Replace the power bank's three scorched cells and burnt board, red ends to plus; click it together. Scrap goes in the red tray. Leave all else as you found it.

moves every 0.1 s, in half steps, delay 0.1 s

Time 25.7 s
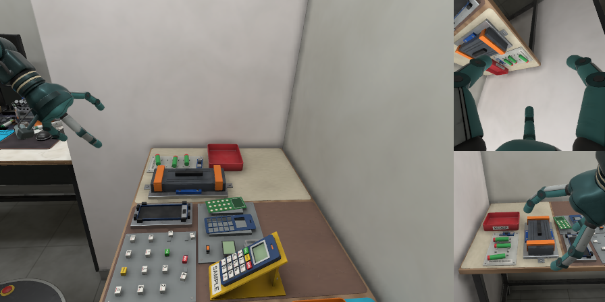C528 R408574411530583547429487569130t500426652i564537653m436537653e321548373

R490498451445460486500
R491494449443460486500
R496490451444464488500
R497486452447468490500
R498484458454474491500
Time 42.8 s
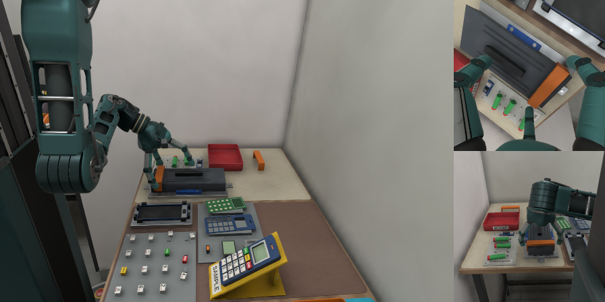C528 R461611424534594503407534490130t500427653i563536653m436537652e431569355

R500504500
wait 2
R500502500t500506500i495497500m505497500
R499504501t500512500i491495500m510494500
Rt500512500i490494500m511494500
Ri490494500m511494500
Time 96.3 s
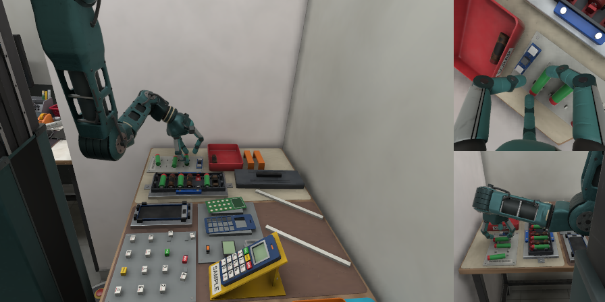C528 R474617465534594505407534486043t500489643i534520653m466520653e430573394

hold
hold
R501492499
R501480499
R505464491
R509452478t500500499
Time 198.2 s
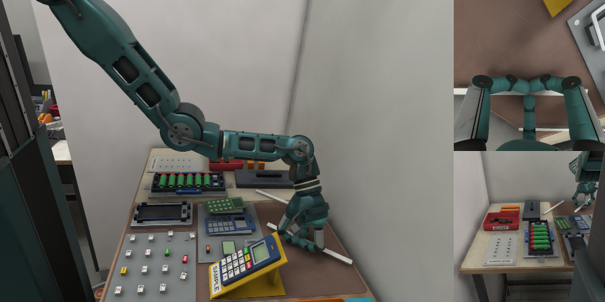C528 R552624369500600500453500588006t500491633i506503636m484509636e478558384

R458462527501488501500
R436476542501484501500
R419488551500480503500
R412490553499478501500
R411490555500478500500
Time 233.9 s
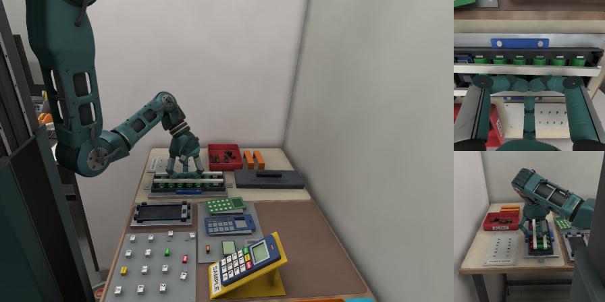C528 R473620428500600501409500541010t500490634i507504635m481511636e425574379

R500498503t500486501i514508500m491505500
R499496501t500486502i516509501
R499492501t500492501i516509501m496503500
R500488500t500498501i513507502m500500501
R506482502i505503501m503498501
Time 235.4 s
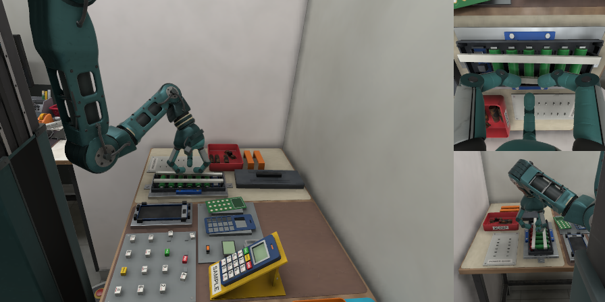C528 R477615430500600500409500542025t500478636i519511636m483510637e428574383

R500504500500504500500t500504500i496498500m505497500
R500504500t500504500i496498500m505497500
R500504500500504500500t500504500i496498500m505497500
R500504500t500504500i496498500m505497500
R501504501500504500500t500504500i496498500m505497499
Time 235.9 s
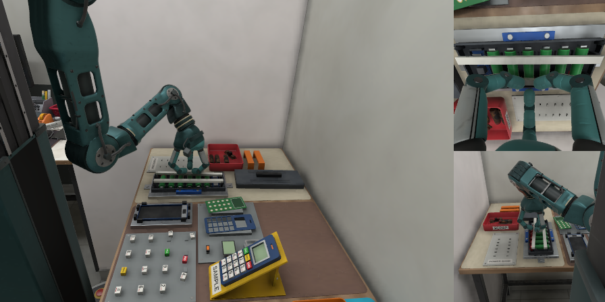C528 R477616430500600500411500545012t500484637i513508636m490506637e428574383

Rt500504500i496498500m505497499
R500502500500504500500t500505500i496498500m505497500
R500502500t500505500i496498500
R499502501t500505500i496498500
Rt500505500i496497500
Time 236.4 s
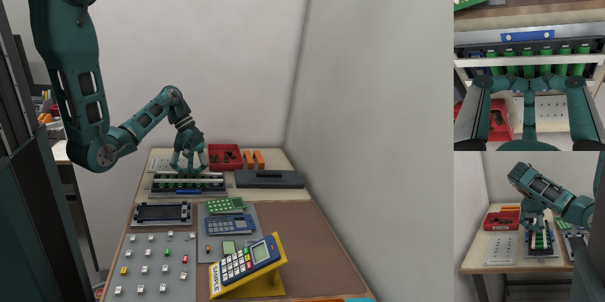C528 R477617431500600500412500547001t500490637i509505637m495503638e428574383

Rt500505499i495497499
Rt500503498i497498498m504498497
Rt500504497i496498497m505497496
hold
Ri496498497
R501504499
R501506499
R500506500
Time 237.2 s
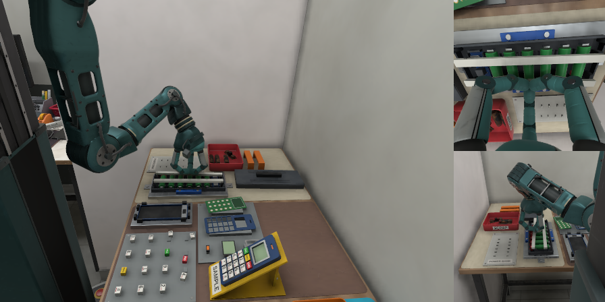C528 R477617431500600500412500547000t500491638i507504637m494503638e428574383

R500508500t500506496i493496495m508495494
R500508500499496501500t500511492i487492489m514492488
R499506499497494500500t500515488i482489482m520489481
R499506499499492499500
R499504499500492500500
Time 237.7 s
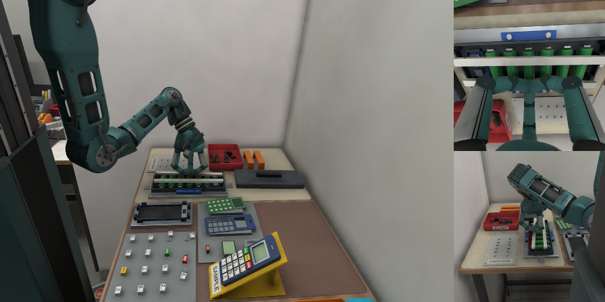C528 R477618431500600500410501544000t500493636i506504636m495503636e428574383

hold
hold
R499510499500498500500
R500518497
R500524497i483490484
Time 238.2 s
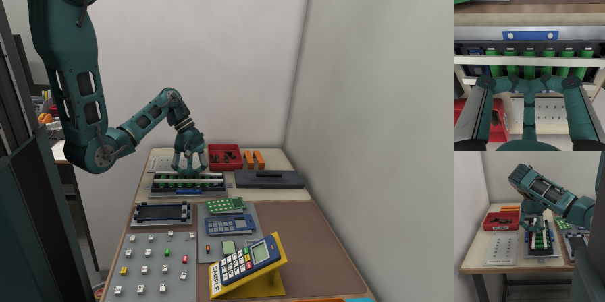C528 R477618431501600501409500541000t500493636i506504636m495503636e427574382

R500528497m519489483
R500528497497500503500
R500528497
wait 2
R500514497
R499504499
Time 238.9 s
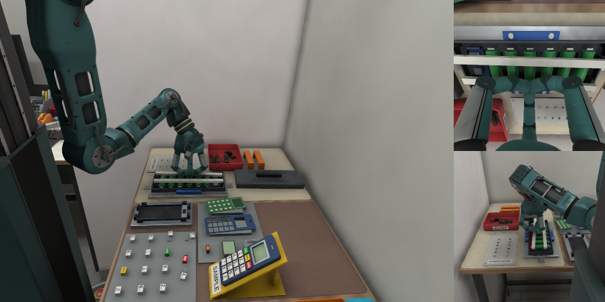C528 R477618431501600501409500541000t500493635i506504635m495503635e427574382

R499492499
R499482499
R499482499
R499492499
hold
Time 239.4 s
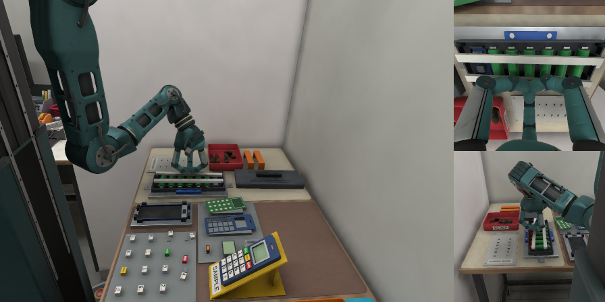C528 R477615430500600500409500541000t500493636i506504636m495503636e428574383

hold
hold
hold
R500496497500502500500t500511491i485492486m516491485
R500494494t500498498i498499494m503498494
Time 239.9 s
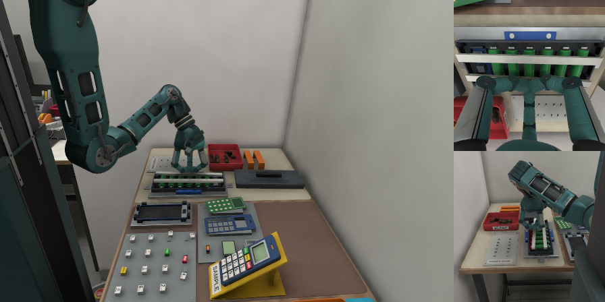C528 R477615430500600500409500541000t500493636i506504636m495503636e428574383

R501502493500504500500t500485500i512507499m487507499
R501512493t500484500i518510501m483510500
R501520496t500483502i516509503m483510503
R501522499m489506502
R501518499
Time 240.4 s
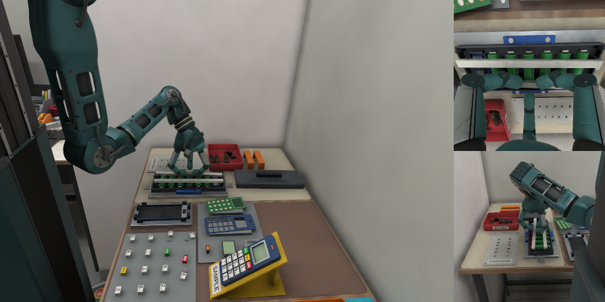C528 R477618429500600500410500543034t500474637i522513636m478513636e427574382

R500514500
hold
Ri499500500
Rt500501500m501499500
hold
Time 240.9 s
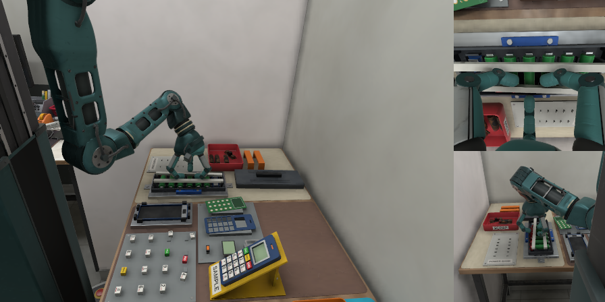C528 R477619429500600500410501543037t500473636i523513636m477513636e427574382

Rt500504500i498499500m502499500
R500506497t500505500i496498500m504498500
R500506494m504498500
Rt500504500i496498500m504498500
Rt500503500i496498500m504498500
Rt500503500i496498500m504498500
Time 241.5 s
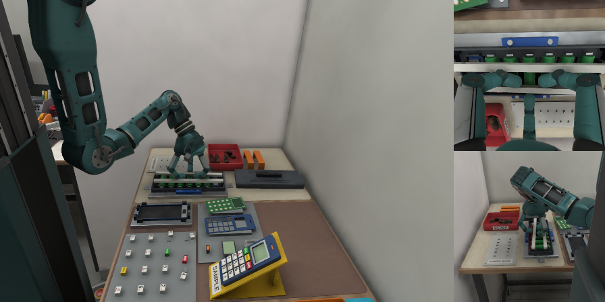C528 R477619429500600500410500543028t500479636i521512637m482511636e427574381

Rt500503500i496497500m504498500
Rt500504500m501500500
Ri495497500
Rt500504500
Rt500504500i495497500
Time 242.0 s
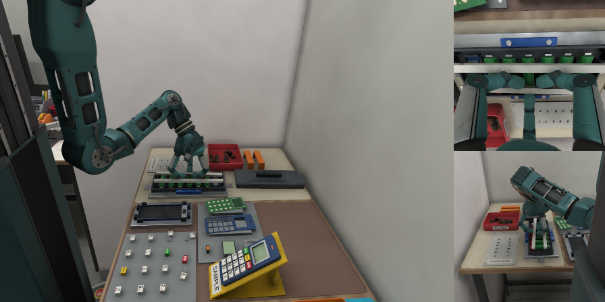C528 R477619429499600500410500543020t500483636i517510637m483510637e427574382

Rt500504500i495497500
Rt500504500
Rt500504500i496497500
Rt500504500i496497500
Rt500504500i496497500
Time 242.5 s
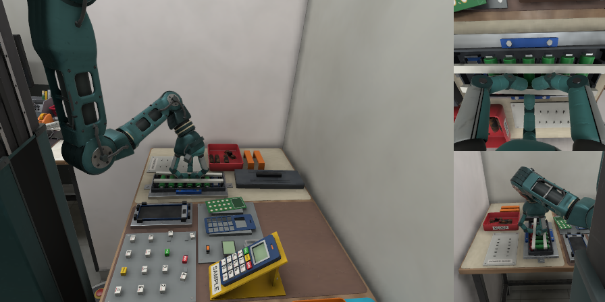C528 R477620429500600500410500543012t500489637i510506637m482510637e427574381

Rt500505500i495497500
R500502500t500505500i495497500
Rt500503499i499500499
Rt500504496i493496494m508495495
R500502500500498500500t500509491i487493487m515491489
R500500500500494500500t500513489i482490483m519489485
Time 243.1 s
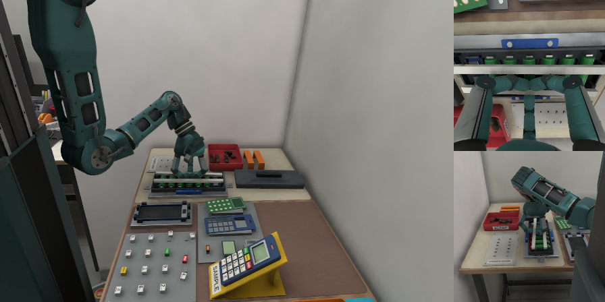C528 R477620428500600500410500543007t500492636i507504636m482510636e427574381

R500496500500492500500
R500494500500492500500
hold
hold
R500494500501494499500
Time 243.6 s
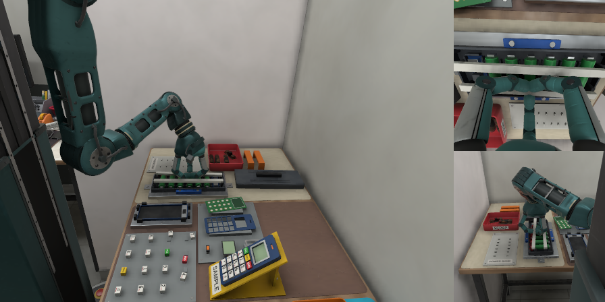C528 R477620428500600500408500539005t500493636i506503636m483510635e426574380

R501496501501488499500
R501496501500486500500
R501498501500488500500
R501498501500490500500
hold
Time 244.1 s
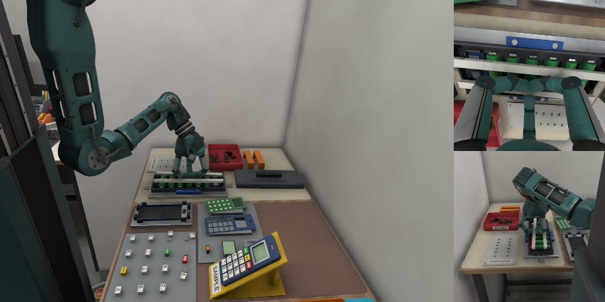C528 R477620428500600499405500533005t500493636i505503636m483510636e426574380

hold
R500498500503500500500
R500496500503506500500
R500496500500512500500
R500494500500516500500
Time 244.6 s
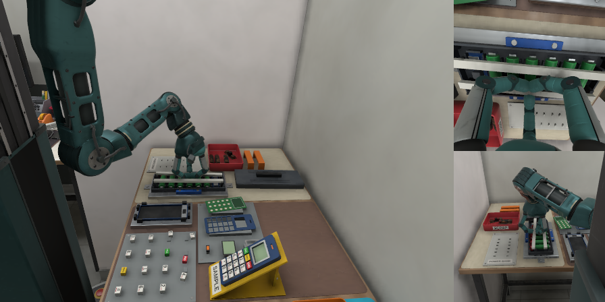C528 R477620428500600500407500536005t500493636i505503636m483510636e426574380

R500490500501512499500
R500486500
R500480500
R500478500
hold
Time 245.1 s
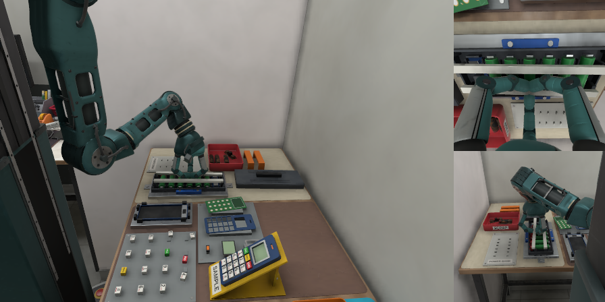C528 R477618429501600500410501543005t500493636i505503636m483510635e427574381

R499500499
hold
R500500500
hold
R500504500500496500500
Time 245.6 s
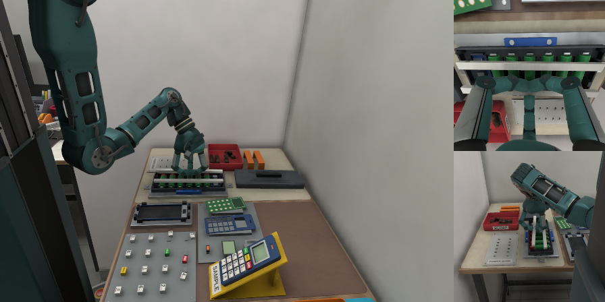C528 R477617429500600500409500543005t500493636i505503636m483510635e427574381

R500508500500494500500
R501512499500492500500
R503514500500492500500
R501512501
R500508500
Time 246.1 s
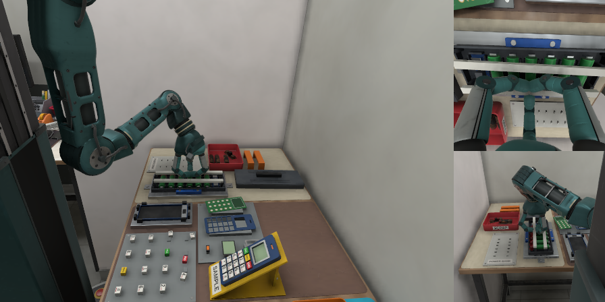C528 R477620428500600500407500537005t500493636i505503636m483510635e426574380

hold
Rm518490487
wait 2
R500504500t500510492i487492487m516491489
R500506500t500499497i498499494m509495495
Rt500488500i510506500m499500500
Rt500486501i515509501m496502501
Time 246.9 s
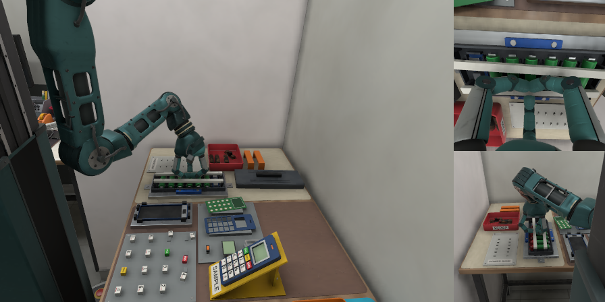C528 R477620429501600500407500537006t500492634i506503634m483510635e426574380

R500502500t500483503i516510503m495503502
R499500499t500487502i516509503m495503502
R497500497t500489503i515509504
R497500497t500493502i513508504m499501501
R498496496i511506504m501500500
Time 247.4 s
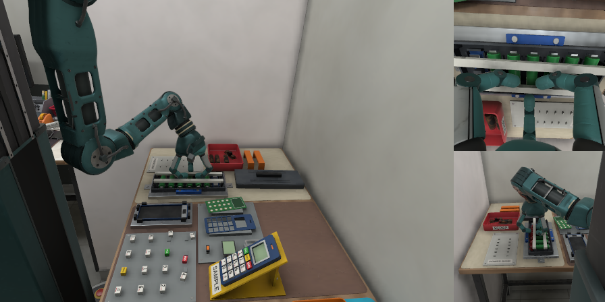C528 R478620430500600500407500537036t500472637i522513635m478513637e427574381

R498490496t500499501
R499486499t500503500i504502502
R499484501t500506499i498499501
Ri493496499
R500496500i492496498
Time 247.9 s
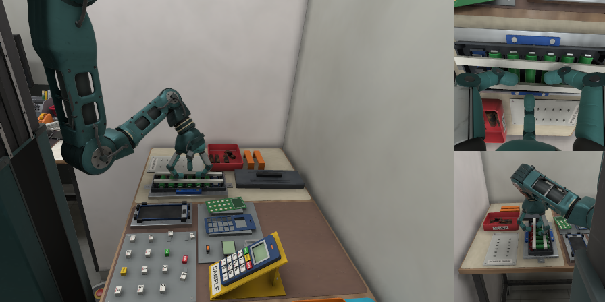C528 R477617429500600500407500537038t500474637i528516638m479512637e427574381

hold
hold
R500500503500502500500i498499500m503499500
R499500504500504500500t500503500i496498500m504497500
R498500506500506500500t500504500i496498500
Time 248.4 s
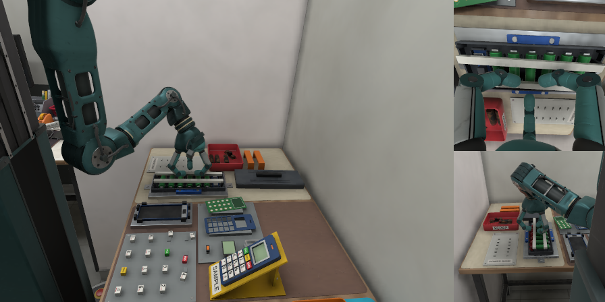C528 R477617430500600500408500538031t500476637i521512636m480511637e427574382

R496500504499506501500t500504500i496497500m505497500
Rt500504500i496497500m505497500
Rt500504500i496497500
Rt500504500i496497500m505497500
Rt500504500i496497500m505497500
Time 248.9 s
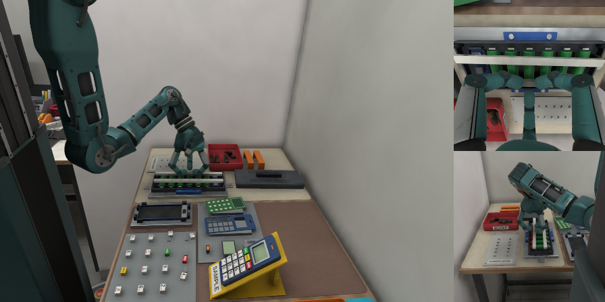C528 R477617430500600499409500541017t500482637i515509637m487508637e428574383

Rt500504500i496497500m505497500
Rt500504500i495497500m505497500
Rt500505500i495497500m505497500
Rt500505500i495497500m505497500
Rt500505500i495497500
